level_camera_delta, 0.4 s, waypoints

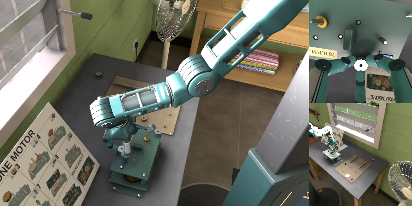R -38 796 591, 1 100 1, -57 1 -82, 21, tips 0 -19 151, 17 10 151, -15 9 152. Base. Camera 892, 6 70 71, 100 -9 0

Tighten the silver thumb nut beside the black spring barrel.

R499498499498408501506t500497500i503501500m499501500
